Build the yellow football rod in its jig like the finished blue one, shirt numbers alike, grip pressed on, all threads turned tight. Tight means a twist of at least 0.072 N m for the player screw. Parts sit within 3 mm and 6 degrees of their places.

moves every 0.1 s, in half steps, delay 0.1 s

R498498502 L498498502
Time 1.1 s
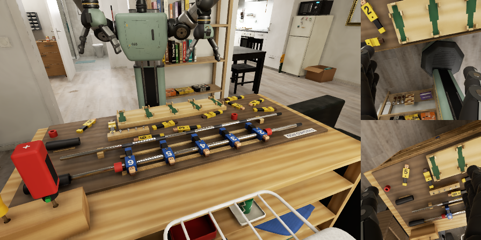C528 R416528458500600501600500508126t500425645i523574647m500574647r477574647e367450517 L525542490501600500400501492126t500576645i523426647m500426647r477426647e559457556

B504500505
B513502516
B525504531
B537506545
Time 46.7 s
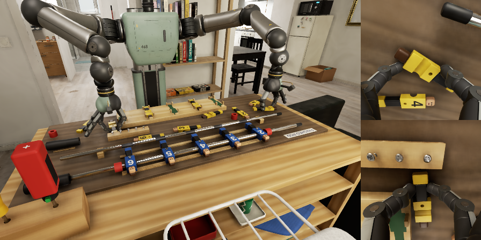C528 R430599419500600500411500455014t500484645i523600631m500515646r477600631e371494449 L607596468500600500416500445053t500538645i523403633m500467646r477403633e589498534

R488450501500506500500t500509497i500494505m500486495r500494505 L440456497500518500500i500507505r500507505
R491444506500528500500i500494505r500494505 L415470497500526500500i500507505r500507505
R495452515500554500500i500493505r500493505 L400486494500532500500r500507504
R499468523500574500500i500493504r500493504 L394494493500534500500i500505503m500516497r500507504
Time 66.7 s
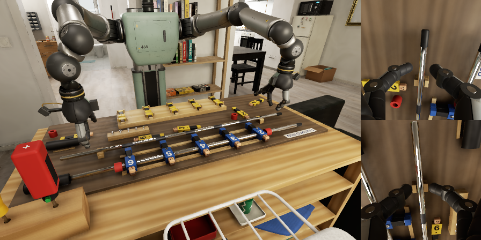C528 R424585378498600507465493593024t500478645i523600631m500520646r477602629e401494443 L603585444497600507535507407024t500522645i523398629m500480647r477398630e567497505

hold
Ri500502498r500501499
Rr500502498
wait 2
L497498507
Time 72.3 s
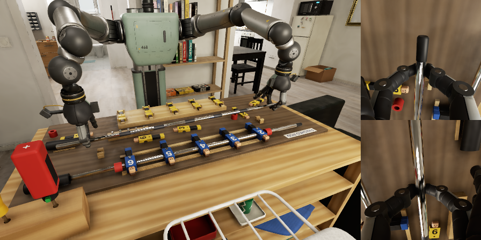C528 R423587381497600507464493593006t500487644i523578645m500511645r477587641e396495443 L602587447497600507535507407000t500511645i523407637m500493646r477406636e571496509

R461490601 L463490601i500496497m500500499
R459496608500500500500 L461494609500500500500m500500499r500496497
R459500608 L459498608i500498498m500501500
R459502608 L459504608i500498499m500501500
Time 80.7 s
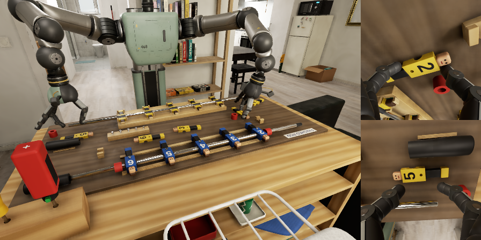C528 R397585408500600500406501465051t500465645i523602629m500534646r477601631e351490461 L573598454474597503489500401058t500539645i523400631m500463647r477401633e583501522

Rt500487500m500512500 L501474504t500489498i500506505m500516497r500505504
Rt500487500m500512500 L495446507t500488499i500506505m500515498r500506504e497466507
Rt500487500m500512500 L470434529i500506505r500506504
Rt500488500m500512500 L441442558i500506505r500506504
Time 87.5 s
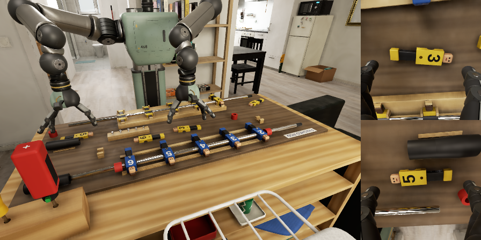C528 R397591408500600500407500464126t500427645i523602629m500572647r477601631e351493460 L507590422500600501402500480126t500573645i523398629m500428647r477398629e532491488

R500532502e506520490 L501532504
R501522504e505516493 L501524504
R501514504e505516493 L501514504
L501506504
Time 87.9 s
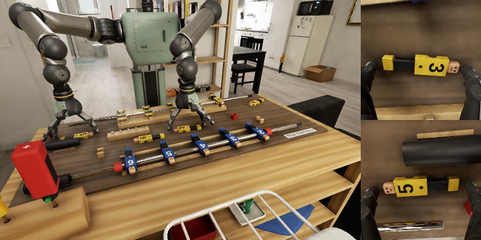C528 R397598408500600500407500464126t500427645i523602629m500572647r477601631e351497459 L507598422500600501402500480126t500573645i523398629m500428647r477398629e532495487

hold
hold
hold
Rt500504500m500497500r500502498 L502500502t500497500m500503500
Rt500508500m500493500 Lt500494500m500507500
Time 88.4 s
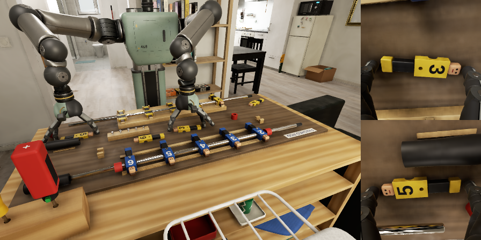C528 R397599408500600500407500464126t500427645i523602629m500572647r477600631e351498459 L507598422500600500402500480126t500573645i523398629m500428647r477398629e532496487

Rt500509500m500490500 Lt500490500m500510500
Rt500504500m500495500 L501500504t500495501m500503501
Rt500500501m500499500 Lt500494502i500503503m500509503r500503503
Rt500502502i500499501m500494502r500502498 Lt500490502i500505505m500515503r500506505
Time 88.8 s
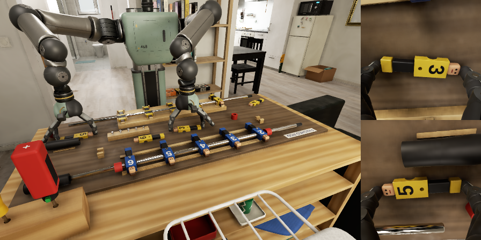C528 R397599408500600500407500464115t500433645i523602629m500565646r477600632e351498459 L507598422500600500402500480116t500568645i523398629m500434647r477398629e532496487

Rt500507502i500494505m500487503r500499501 Lt500489502i500506505m500517502r500506505
R502494502t500510502m500483503r500496503 L501498504i500506505m500516502r500506505
R502472502i500494505r500494505 L501478504i500506505m500516502r500506505
R506446507500504500500t500511502i500494505m500484502r500493505 L502456508500494500500t500490502i500507505r500507505
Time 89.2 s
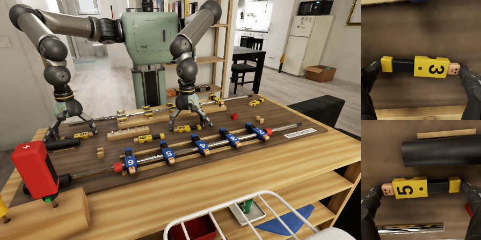C528 R397598408500600500407500464112t500434646i523598633m500563647r477597634e351498459 L507598422500600501402500480112t500566646i523404635m500436647r477404635e532496487

R533438527500524500500i500493505r500493505 L507450531498472500500i500507505r500507505
R564444549500546500500t500510502i500493505 L513458559498446500500
R593462565500564500500i500494504m500483502r500495503 L522472577500426500500i500505503r500504503
R605484573502574500500i500494504e545488473 L521486583500418502500
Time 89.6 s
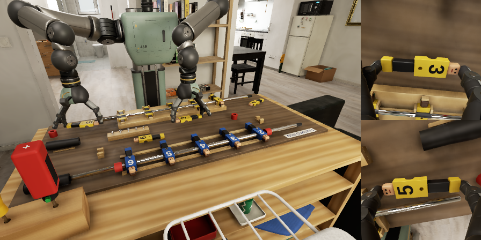C528 R406587415500600499401500487112t500434646i523590639m500564647r477590639e351494460 L509588430500600499411500454112t500566646i523411640m500436647r477411640e540490491

R609496574502578500500r500496502e555486469 L520490586500414502500r500501500
R609498576502578500500r500496502e568482466 L518490586502414500500i500503501r500499499
R610496578502578498500r500496502e577476468 L518490588502414500500e554488539
R606494577502578498500r500496502e584480471 L518490588500414500500i500503502e549482542
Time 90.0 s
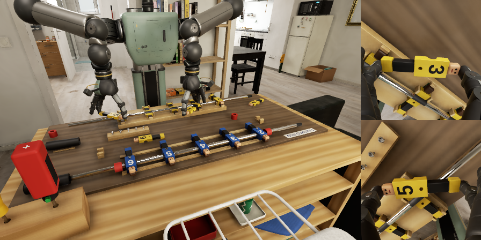C528 R430586430499600500410499543112t500434646i523585642m500563647r477584642e363491454 L513587448500600500456500410112t500566646i523416642m500436647r477415643e557490499

R606494577502578498500e589490469 L520490586500414500500i500505502e549492542
R603496575502574498500m500484502r500496502e595486474 L518492580502420500500e540488540
R591500566502566498500e593480485 L516496568502432500500i500502501e530484534
R571502552500554500500e577490489 L512502555500446500500i500502501e524496525
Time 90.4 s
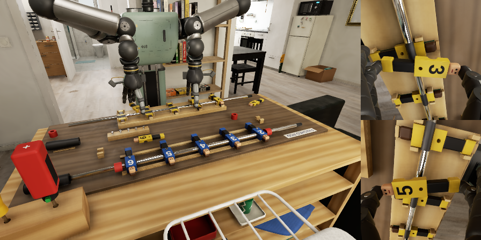C528 R452585446500600500445500584112t500433645i523585642m500563647r477580644e381487448 L517585466501600499515499401112t500566646i523421645m500437647r477416643e567487509

R544510533500534500500e551504490 L506508536500468500500
R522516516502516498500 L502512518502486502500
R505510505 L498510509
R500502502
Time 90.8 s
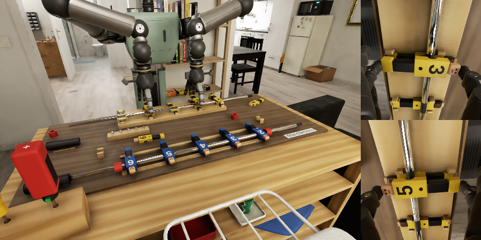C528 R460588452500600500465500594112t500433645i523585642m500563647r477579645e393486446 L518587472500600500535500406112t500566646i523422645m500437647r477416643e571487513

R498498502 L498498502
hold
hold
hold
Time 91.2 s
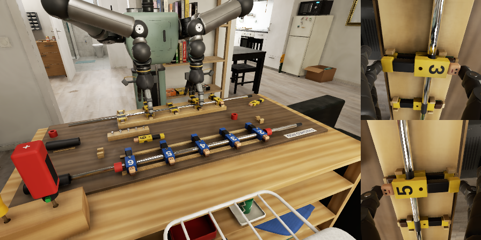C528 R460588452500600500465500594112t500433645i523585642m500563647r477579645e393487446 L518587472500600500535500406112t500566646i523422645m500437647r477416643e572487513

L498500500
R498498500
L498500500
R498500500
hold
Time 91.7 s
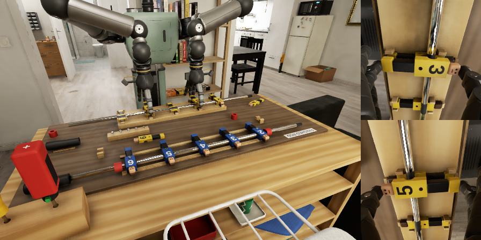C528 R460588452500600501465500594112t500433645i523585642m500563647r477579645e393487446 L518588472500600500535500406112t500566646i523422645m500437647r477416643e571488512

hold
R501500504498500502500 L497500503
R499502504499500504500 L497502505498498500500
R498506502 L499504504
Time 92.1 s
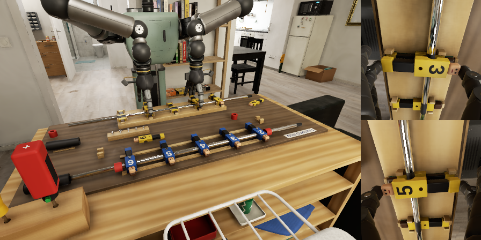C528 R460588452500600500465500594112t500433645i523585642m500563647r477579645e393487446 L518588472500600500535500406112t500566646i523422645m500437647r477416643e571488512

R500510502 L498506502
R500512502 L498508500
R498510502 L498508502
R498506502 L500506502
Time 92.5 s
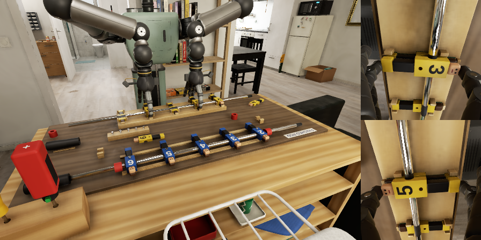C528 R460590452498600500465499594112t500433645i523585642m500563647r477579645e395488445 L517589472500600499536500407112t500566646i523422645m500437647r477416643e571489512

R498504502
hold
hold
hold
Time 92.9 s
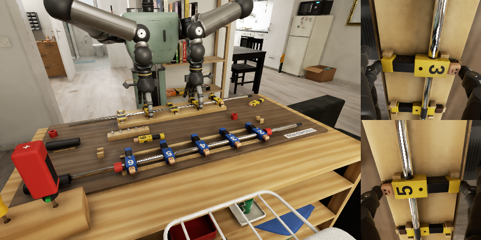C528 R460591452498600500465499594112t500433645i523585642m500563647r477579645e395489445 L518590472500600500536500407112t500566645i523422645m500437647r477416643e572489512

Rt500505501m500492501 L498500502t500495501m500508501r500498499
Rt500500499m500500501 Lt500501500m500500501r500499500
Rt500499500m500501500 Lm500499500
hold
Rt500499501m500501500 Lt500501500m500499500r500501500
Rt500499501 Li500498499m500498500r500499500
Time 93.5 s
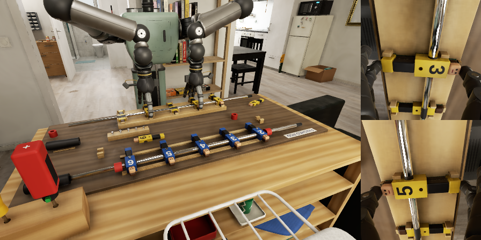C528 R460591452498600500465499594116t500431645i523585642m500565647r477579645e395489445 L518591472500600500536500407115t500568645i523422645m500435647r477415643e572490512

Rt500495500i500501499m500505500r500502499 Lt500505500i500494497m500494500r500497498
R500496502t500495500i500509494m500508500r500512493 L498494502t500506500i500486492m500493500r500489493
R500480502t500495500i500513491r500514492 L498474502i500484491r500489492
R500462498500504500500i500513490r500513492 L507454503500502500500i500485490m500497500r500490493
R500456484500520500500t500499500m500501500r500513491 L541452509500518500500t500501500i500489491
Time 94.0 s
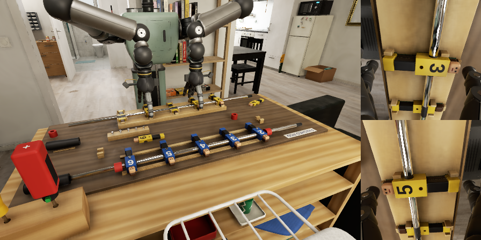C528 R460590452498600500465499594126t500426645i523592638m500573647r477588640e395488445 L517588472500600500536500407126t500574645i523410639m500427647r477407637e572488512

R505458466500538500500i500506495r500510492 L578464517500534500500i500495496r500495496e540478561
R511474448500554500500 L606482523502546500500i500492493r500496496
R514490435500566500500e515494501 L614496525502550500500i500493494r500496496
R513498429500572498500i500501499r500502498e521490503 L618500524500552498500i500497497
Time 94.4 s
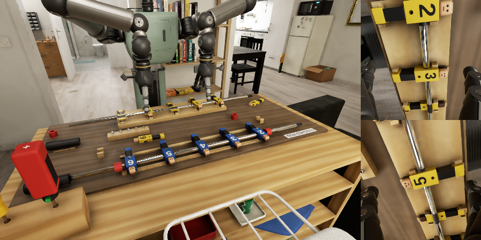C528 R461582445499600500490499599126t500425645i523602630m500574647r477601631e393485446 L532581475499600500514500401126t500575645i523401632m500426647r477403634e580484524

R512498426498574498500e522498499 L621498526500554498500i500499499
R510498428498574498500 L619498526500554498500
R508498428498572500500 L617498527500552498500
R508500428498572500500 L616498525502552498500
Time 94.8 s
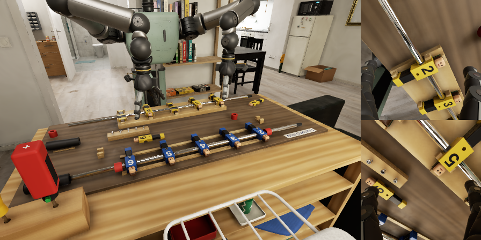C528 R464582429500600501544500590126t500425645i523603629m500574647r477602629e397485446 L558581481499600500475500403126t500575645i523398629m500426647r477404635e589486542

R511500430498572498500e536510498 L616498525502552498500e515508550
R510500436500566498500e541500501 L611498526500552498500e510506543
R507498441498560498500e541508499 L606498525500550498500
R505502452498550500500e536520496 L591500522502542498500
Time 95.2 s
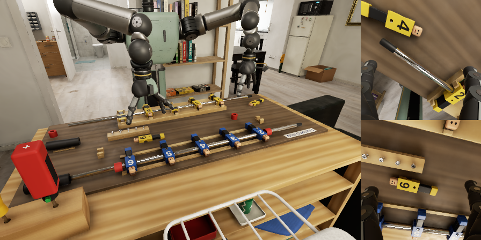C528 R467582413500600501583500556126t500425645i523603629m500574647r477603629e404487445 L583581486499600500441500420126t500575645i523397629m500426647r477404635e594489555

R502508465500538500500e528522496 L570504517502532498500
R501512477500522498500e520514498 L541510509500522498500
R498514490498508500500e514510499 L520514506
R498506498e508510498
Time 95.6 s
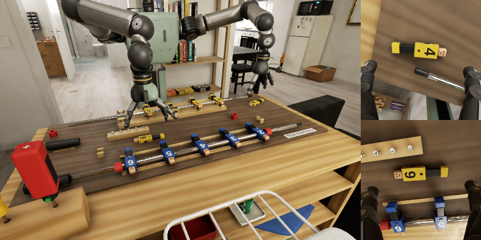C528 R469584405499600501596500529126t500425645i523603629m500574647r477603629e410490445 L599583489500600500422500437126t500575645i523397629m500426647r477404635e595491560

Re506506499 L498502502
hold
hold
R498500500
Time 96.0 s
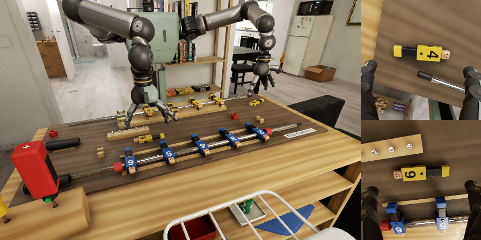C528 R469585404499600500596501528126t500425645i523603629m500574647r477603629e410491445 L600585490500600500422500437126t500575645i523397629m500426647r477404635e595491560

hold
L496496501
hold
L496496501
L496496501
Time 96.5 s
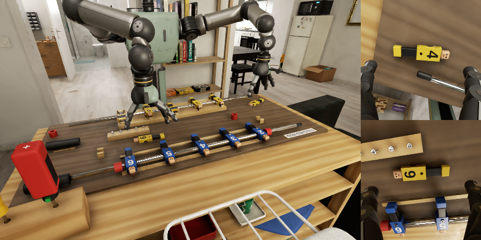C528 R469585404499600500596501528126t500425645i523603629m500574647r477603629e410491445 L600584490500600500422500437126t500575645i523397629m500426647r477404635e595491560

hold
hold
R497514503502500498500t500501500m500499500 L496514501500502500500t500499500m500501500r500494495
R497530505t500504501i500498502m500493502r500498502 L496532501t500496502i500502502m500507502r500495495
R497542503t500501500i500499500m500499500r500500501 L496542501t500499500i500501500m500501500r500494495e503522485
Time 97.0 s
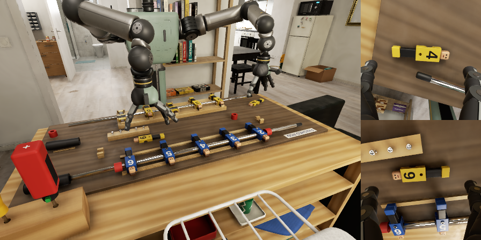C528 R469587405500600500596500528126t500425645i523603629m500573647r477603629e410492444 L599587490500600500422500438126t500575645i523397629m500427647r477402633e595492559

R498544500500500498500t500501501m500498501 L498544500t500498501m500502501r500497497e505530487
R498542502t500505501i500498501m500493502r500497502 L498542502500500500500t500495502i500501501m500507502r500502501e506530488
R497534503t500501500i500503498m500499500r500500499 L497536503t500491503i500503502m500514504r500506505e504526489
R497524503t500503501i500503497m500495501r500501499 L496522501t500491502i500505504m500514503r500507505e502520491
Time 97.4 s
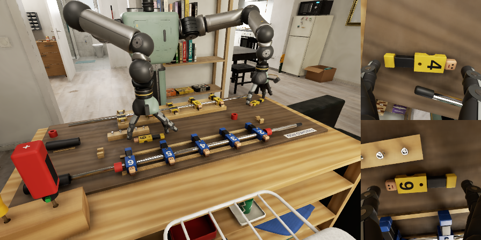C528 R469596405500600500596499528121t500429646i523598634m500568649r477599632e410497443 L600596490500600500421500438121t500571647i523401633m500433649r477402633e596497558

R496514501t500506502i500500499m500490502r500499500 L496514501t500493502i500507505m500510502r500505504e501514494
Rt500498498i500504496m500504498r500503498 Li500507505r500503502e501510494
R498502500t500496498i500507494m500507497r500503498 Lt500494501i500507504m500510502r500501501
Rm500509497r500504497 Li500507504r500501501
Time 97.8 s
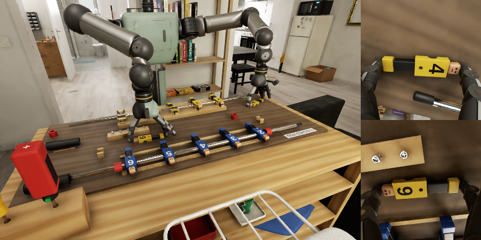C528 R468599405501600500596499528119t500430646i523596634m500566648r477597634e410499443 L599598489500600500421500438114t500568648i523409638m500436650r477410639e597500557

Rt500496498i500504496m500504498r500504496 Li500507504m500511502r500503502
Rt500501499i500502498m500499500r500504497 Lt500495501i500507504m500509501r500502501
Rt500506500m500494500 Lt500494501i500507504m500511501
R496498501t500507500m500491500 L498504500t500493501m500513501
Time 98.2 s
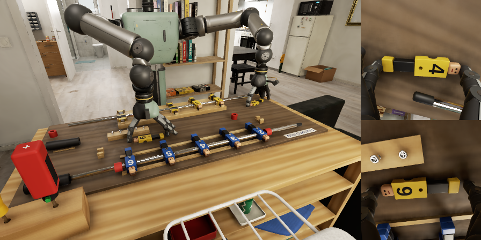C528 R468599405500600500596500528126t500427644i523602629m500571646r477600631e411500443 L599598489500600500421500438114t500568647i523417643m500436649r477414642e597500557

Rm500495500 L496504501t500492501i500504502
Rt500504500m500495500 Lm500513502
Rt500501501i500499501m500496501 L498504502t500492502m500513502
Rt500505502i500496503m500489502r500497503
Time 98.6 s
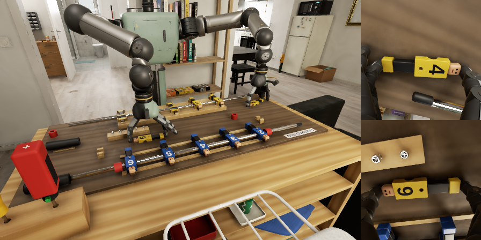C528 R468599405501600500596499528114t500432644i523603629m500564646r477603629e410500443 L599598489500600500421500438113t500567646i523421645m500437648r477416643e597500557

Rt500509503i500494505m500484503r500494505
R498496502t500511503i500494505m500483503r500494505 L498500502
R498472500t500512503i500494505m500483502r500494505 L498478502
R493448506500494500500t500512502i500494505r500494505 L492452502500498500500
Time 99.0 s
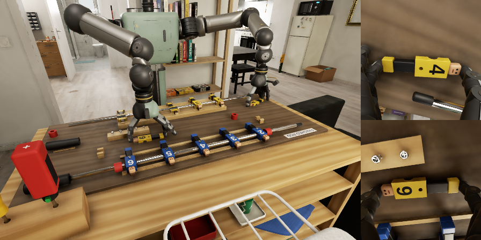C528 R468599405500600500596500528112t500432645i523597634m500562647r477597634e410499443 L599598489500600500421500438112t500567646i523422645m500437648r477416643e597500557

R470446529500464500500i500493505r500494505 L464438494500488500500
R445462556500432500500i500493504r500494504e434454509 L429442485500476500500
R429476567500414500500i500494504e425454513 L399462478500468500500
R426484572500406500500i500493504r500497502e424460517 L383482471500462500500
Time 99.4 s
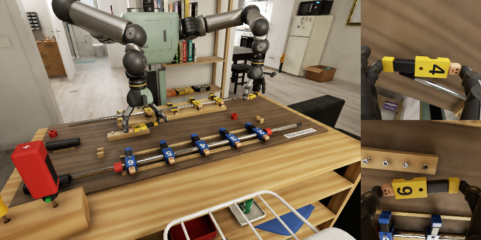C528 R461589412500600500581500559112t500433645i523588640m500562647r477590639e401491444 L590587487500600500429500429112t500567646i523422645m500437648r477416643e596497557

R426490572500404502500i500493504r500496503 L376496471500460500500
R430490571500406502500i500496502 L378498470500460500500e477484427
R431490573500408502500i500497501r500499501e422492520 L376500471500460502500e465468420
R430490571500410500500i500497501m500482502r500502499e420504520 L374498471500458502500e456466416
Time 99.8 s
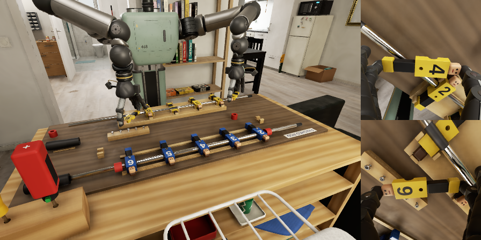C528 R445587428500600500522500598112t500433645i523582643m500563647r477587642e384483449 L563586480500600500453500412112t500567646i523422645m500437648r477416643e592494545

R438496561500422500500 L377496473500458502500e457480418
R450498550500436500500i500497501 L374496471498458502500e452490415
R470506531500462502500 L381498472498460500500
R486512518500482502500 L379500472498460500500
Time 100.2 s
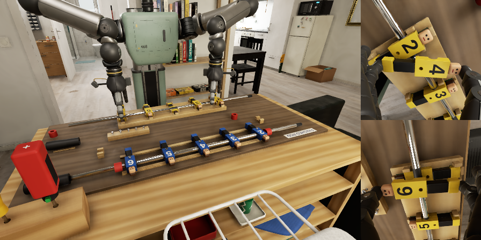C528 R433586440501600500469501595112t500433645i523579645m500562647r477589640e368483454 L537585474500600500482500402112t500567646i523422645m500437648r477416643e583488527

R494512510 L377498473500460502500
L377496473500460502500e421488422
R498498502500500500500 L383496473498460502500e410478430
L390498476498462500500e414490438
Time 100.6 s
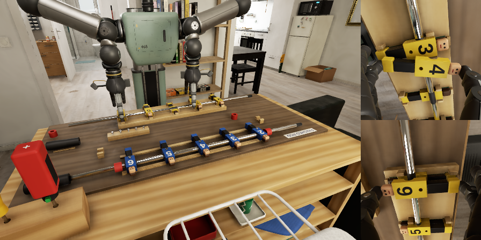C528 R432588441500600500465500594112t500433645i523578645m500562647r477589640e367484454 L510585467500600500512500401112t500567646i523422645m500437648r477416643e567487509

L405500480500468500500e426508447
R502498502 L425506484500474502500e439514458
L453510490498484502500e463516473
L479514497498494502500e482516486
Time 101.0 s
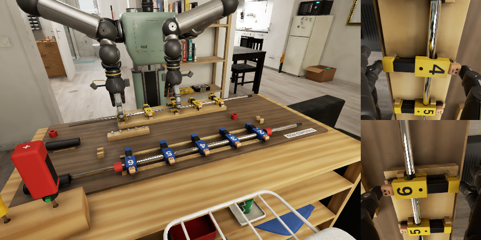C528 R432588441500600500465500594112t500433645i523578645m500562647r477589640e367484454 L491586462500600501534501406112t500567646i523422645m500437648r477416643e551487497

L494510501
hold
hold
hold
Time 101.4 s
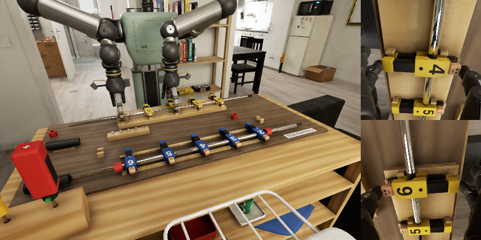C528 R432588441500600500465500594112t500433645i523578645m500562647r477589640e367484454 L490588462499600500535500406112t500567646i523422645m500437648r477416643e549489495

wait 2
L505500503
R503498503
hold
L503498503
